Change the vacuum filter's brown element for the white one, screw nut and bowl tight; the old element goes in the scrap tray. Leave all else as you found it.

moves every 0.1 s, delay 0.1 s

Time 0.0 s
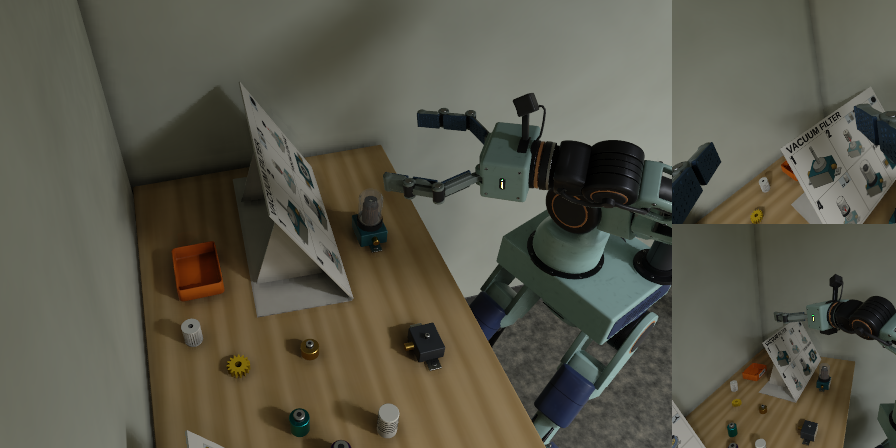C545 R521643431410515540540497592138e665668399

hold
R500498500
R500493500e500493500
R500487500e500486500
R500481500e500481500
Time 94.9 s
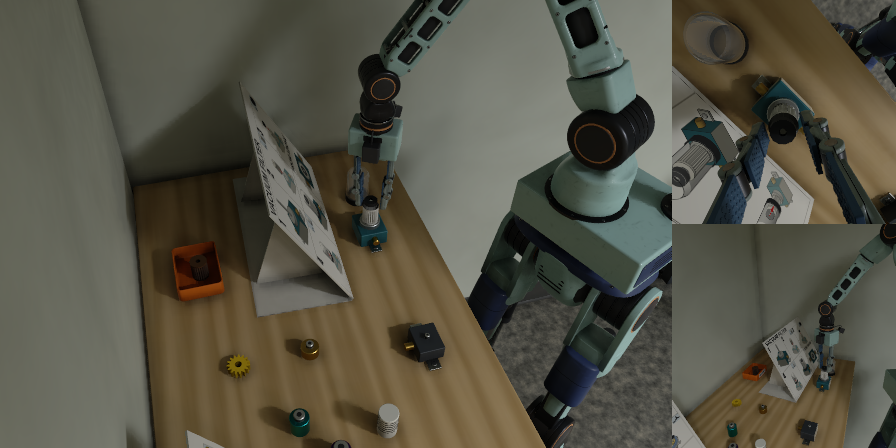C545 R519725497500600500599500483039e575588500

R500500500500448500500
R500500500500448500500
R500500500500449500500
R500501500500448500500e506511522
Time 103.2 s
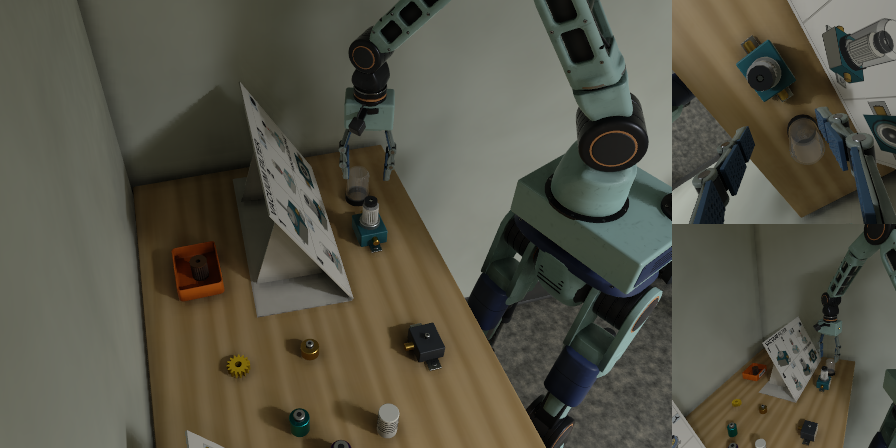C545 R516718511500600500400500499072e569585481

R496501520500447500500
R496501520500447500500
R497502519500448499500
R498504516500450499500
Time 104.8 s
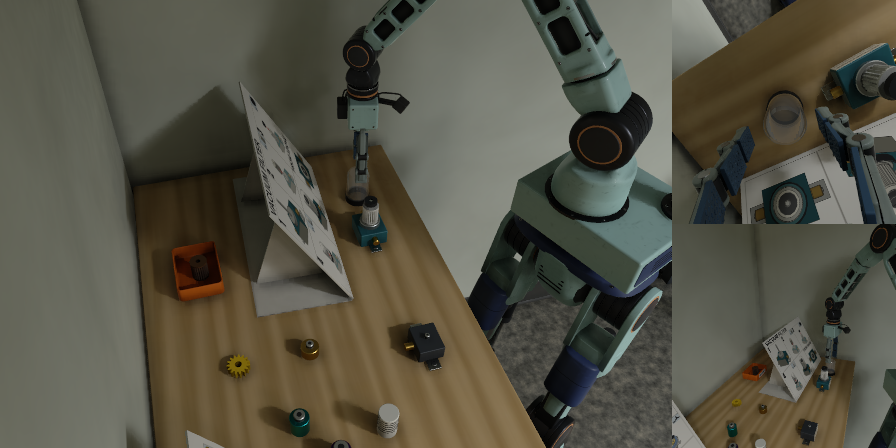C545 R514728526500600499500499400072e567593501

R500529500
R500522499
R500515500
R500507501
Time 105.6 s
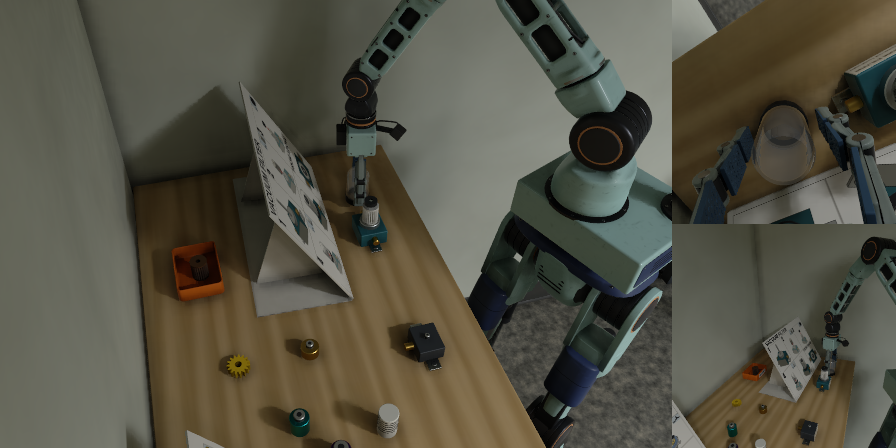C545 R514743526500600500500500400072e560601506

R500500500500500500460
R500500500500500500460
R500500500500500500460
R500500500500500500460
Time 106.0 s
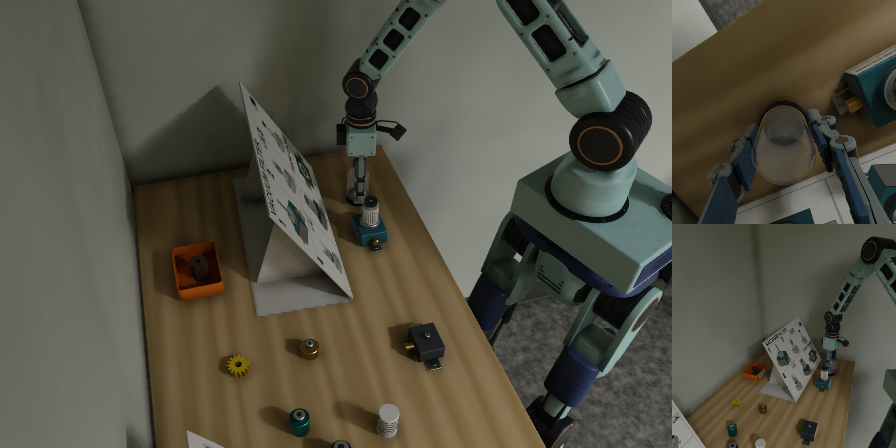C545 R514743526500600500500500400050e560601506

R500500500500500500490
R500499500500500500490
R500494500500500500490
R500487500500497500500
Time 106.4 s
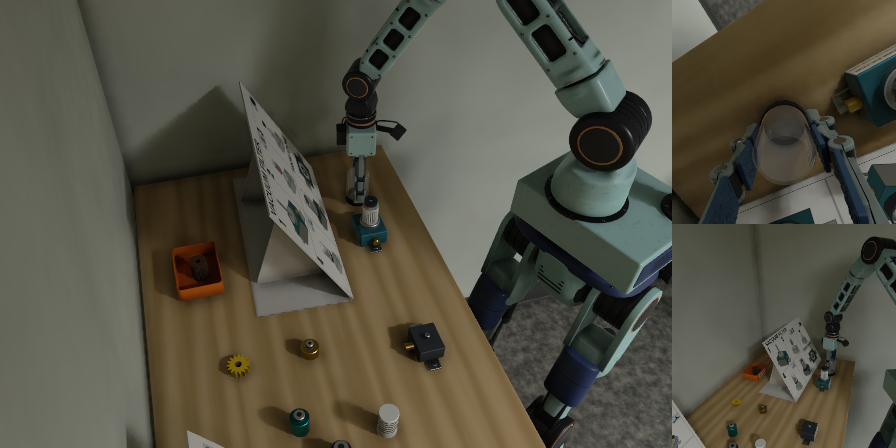C545 R514742526500600500500500400050e560601505

R500479500500484500500
R499475500500469500500
R500474500500458500500
R500476501500454500500
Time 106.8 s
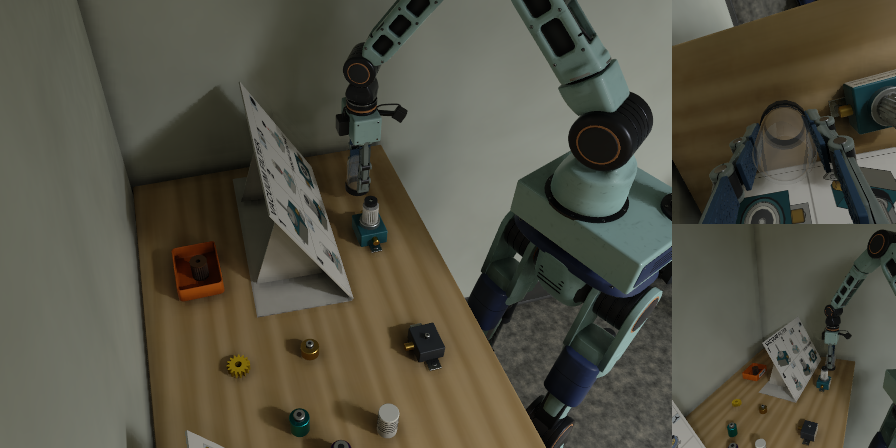C545 R514733526500600500531500405050e565597505

R499476501500452500500
R499477500499452499500
R499476500500451499500
R500477500500451500500e520495510
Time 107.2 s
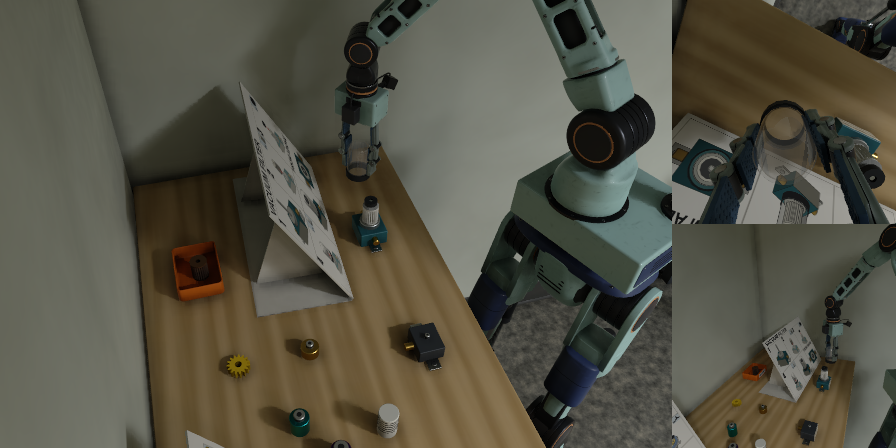C545 R513723526500600500587500450050e574593508

R501478497499451500500
R501481494499452500500
R502487487500451500500
R504493480500452500500
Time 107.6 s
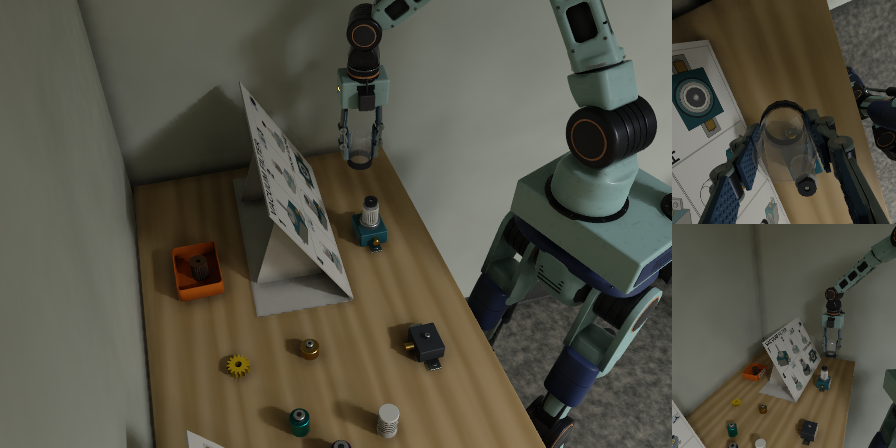C545 R514714524500600500598500522050e582591511

R505498473500452500500
R506502469500451499500
R507503467499451499500e504502507
R507503467499452500500e504503508
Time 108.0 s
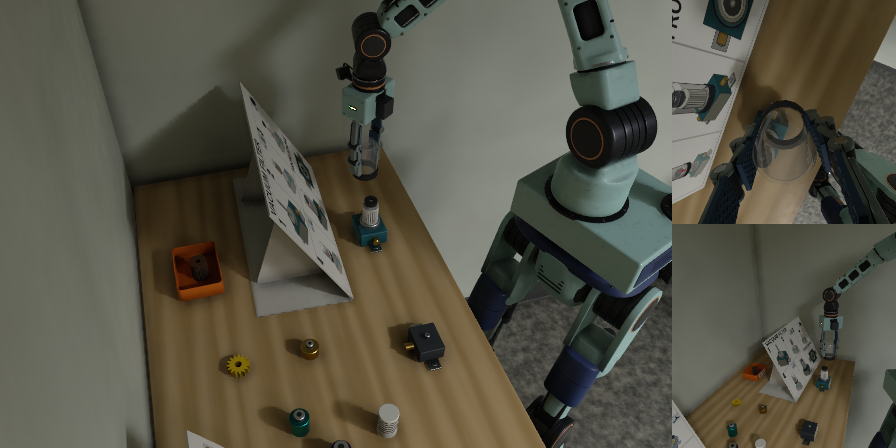C545 R516713512500600501558499582050e585590512

R507504469499455500500e502504507
R506503472499459500500e500505507
R504502479499470500500e501507511
R503501487499481500500e501509514
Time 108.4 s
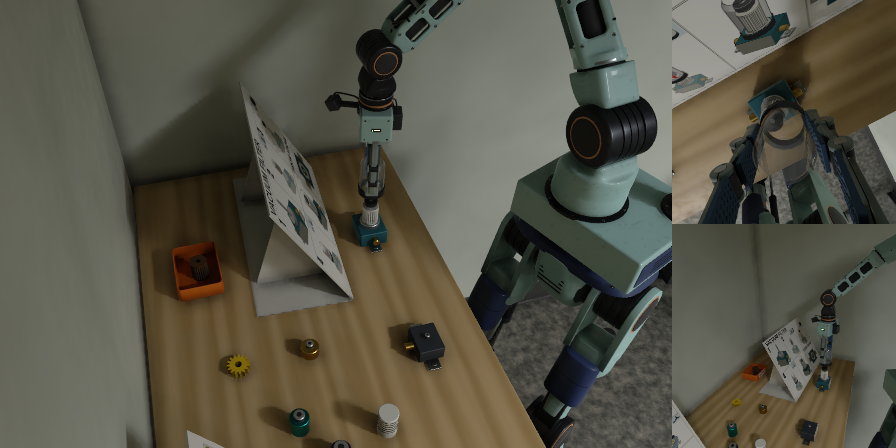C545 R518715499500600500496500600050e586591514

R502501495500491500500e501507510
R500500499
hold
hold
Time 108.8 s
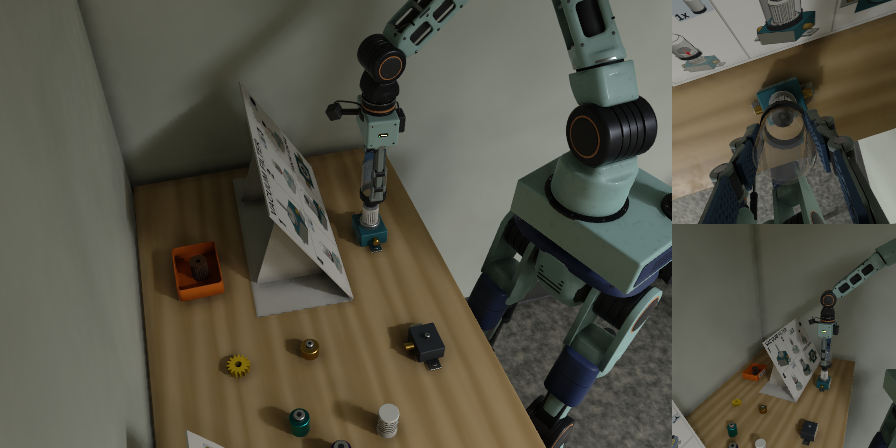C545 R519715497500600500484500599050e586593518

R498506499
R497513498
R497522498
R499527499
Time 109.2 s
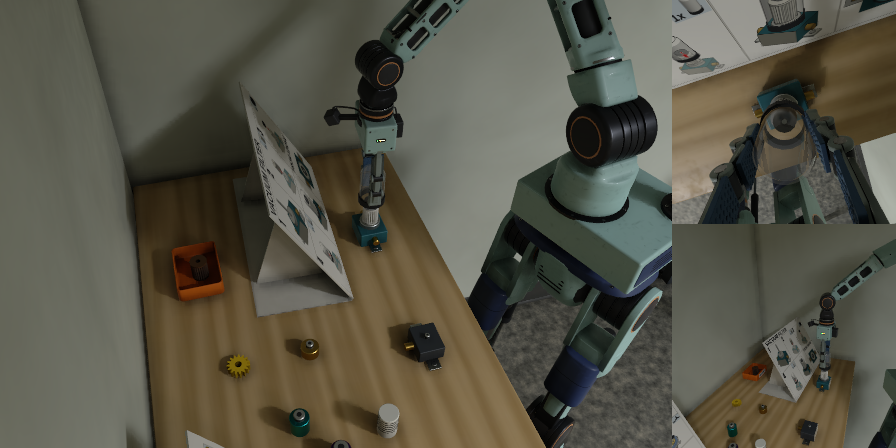C545 R518719496500600500485500599050e584595519

R500527500
R500523500
R501517499
R501511500
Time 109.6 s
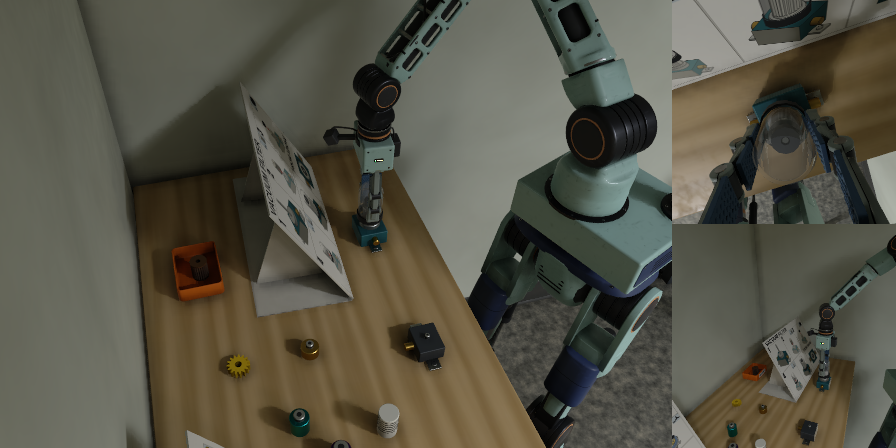C545 R518730496500600500485500599050e577600521

R500508500
R500507500500502500500
R500505500500513500500
R500502499500527500500
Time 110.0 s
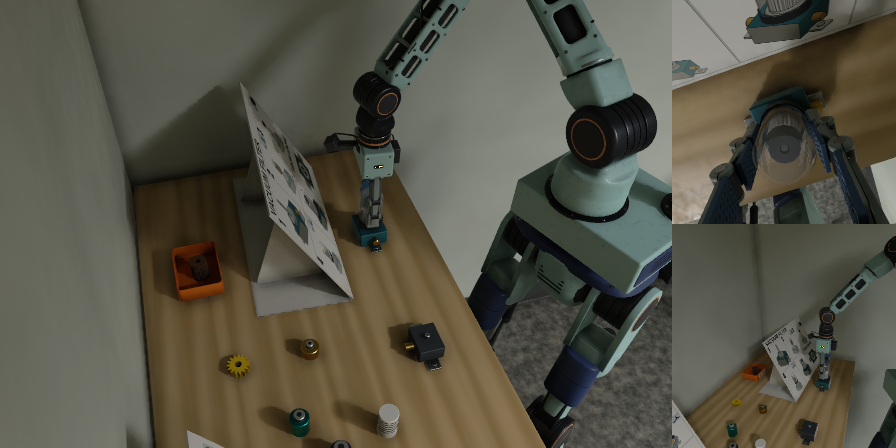C545 R518733497500600500488500599050e575602522

R500502499500541500500
R500502499500550500500
R500502498500554500500e493492482
R500503498500554500500
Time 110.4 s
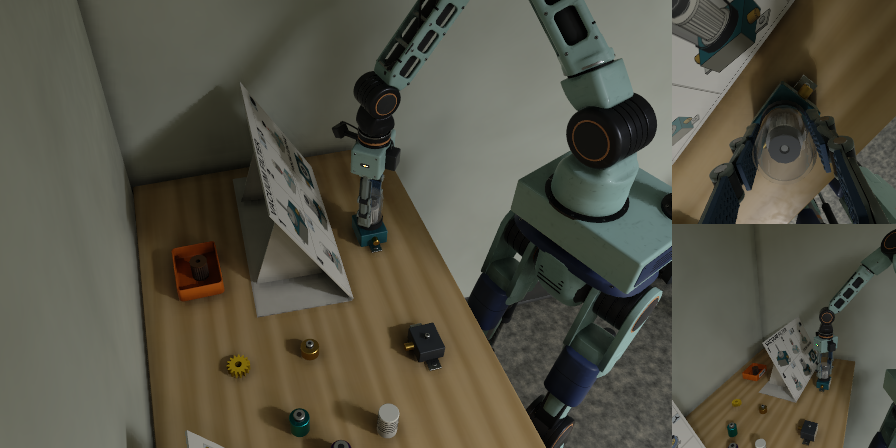C545 R518733497500600500549500587050e573598515

R500502498500554500500
R500502497500555500500
R500502497500555500500
R500503497499555500500
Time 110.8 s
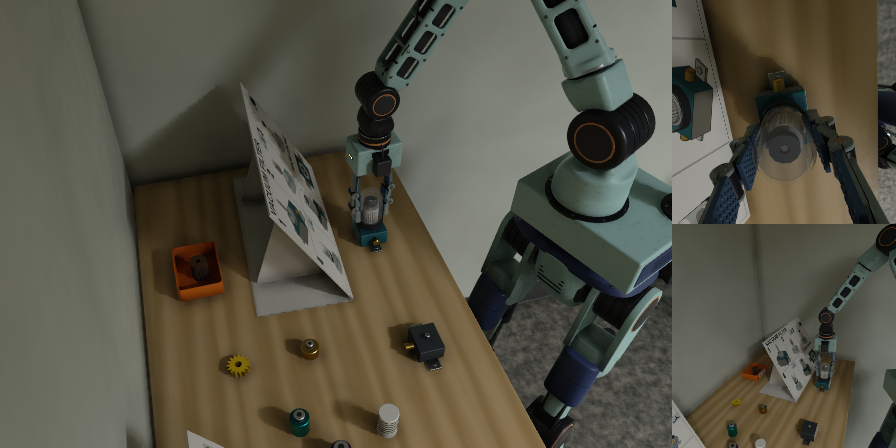C545 R518733497500600500597500525050e571594507

R499503497499555500500
R499503497500554500500
R499503497500555500500
R498503497500555500500
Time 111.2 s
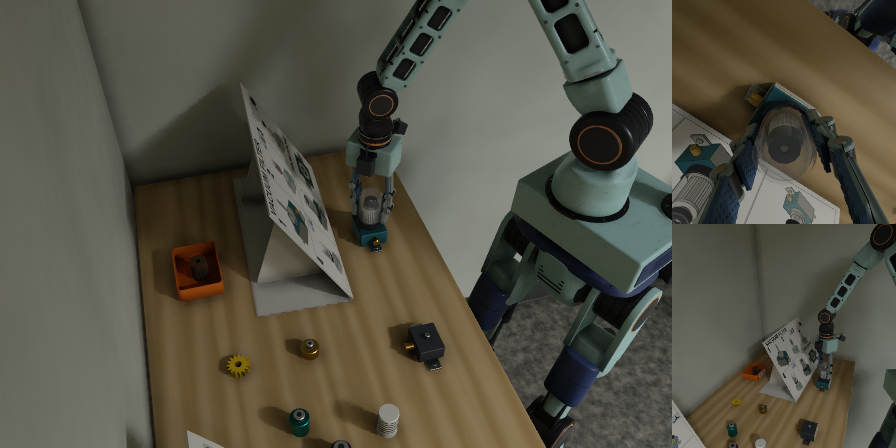C545 R519733497501600500584500446050e568591499

R498503497500554500500
R498503498500554501500
R498503498500555501500e494499485
R498503498500555500500
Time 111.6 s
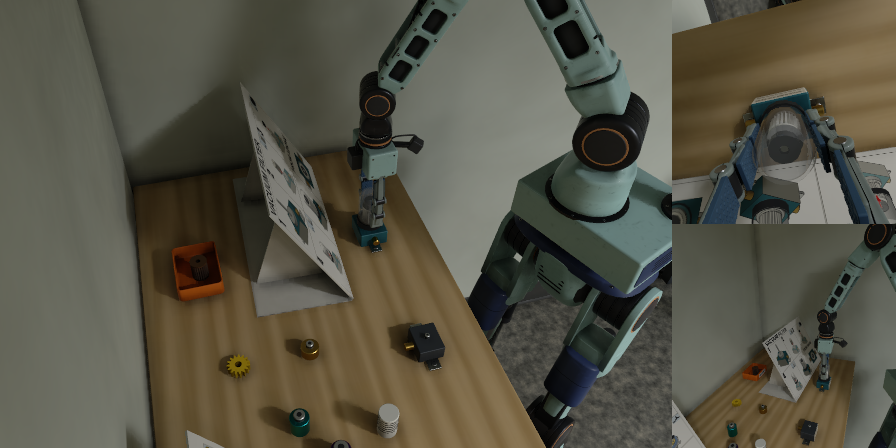C545 R519733497500600500518500402050e565590491

R498503499500554500500
R498503499501555500500
R498503500501555500500
R498503500501555500500
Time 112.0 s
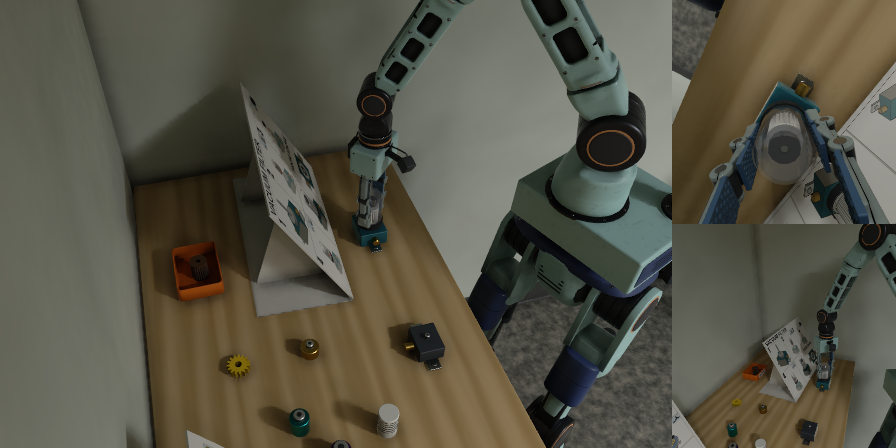C545 R518733496500600499441500419050e563589484

R498503500501555500500
R499503501501555500500
R499503501501554500500e494503483
R499503501501555500500
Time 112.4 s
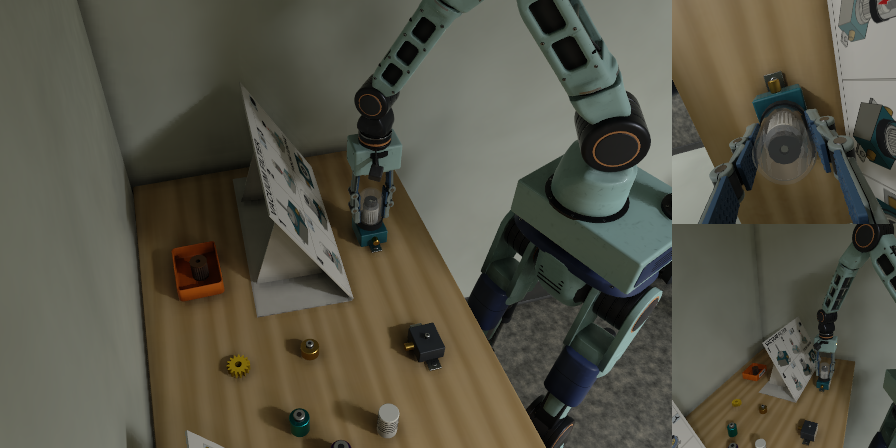C545 R518733496500600499401500487050e561590476

R500503501501555499500
R500503501501555499500
R501503501501556499500
R501502501501556499500e493506482
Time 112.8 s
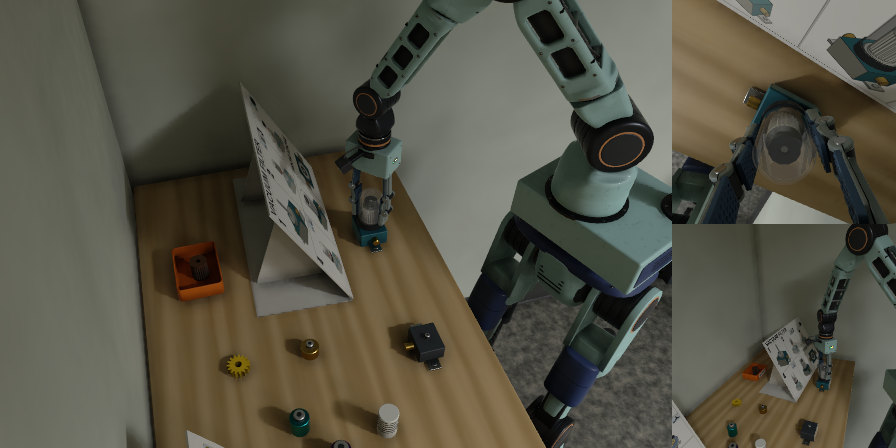C545 R518733496500600499423500563050e559591469

R502502501501555499500
R502502501501553500500
R502502500501545500500
R502502500501535499500
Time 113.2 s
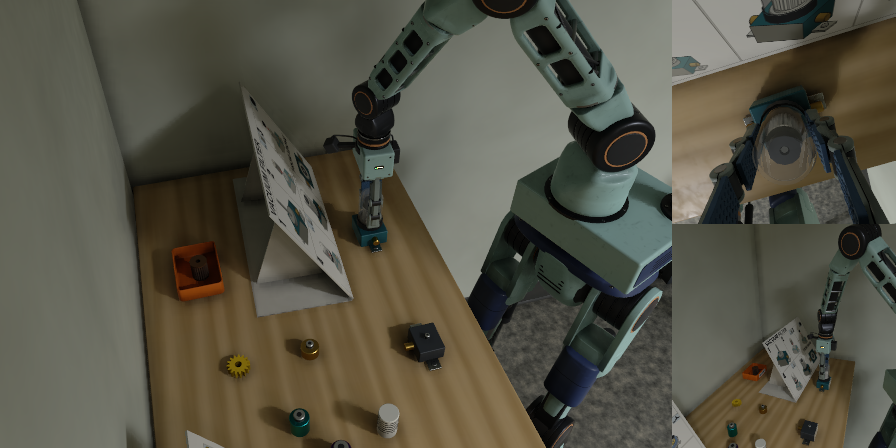C545 R517734496499600500490500600050e557593461

R502502500500521499500
hold
hold
R502502500501500499515
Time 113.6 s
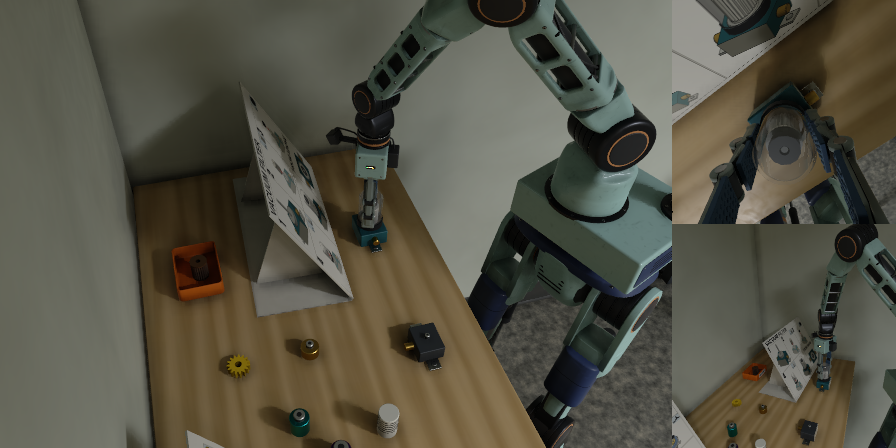C545 R517734496500600500516501599050e555594457

R502502500501500499513
hold
hold
R500500499500498500500
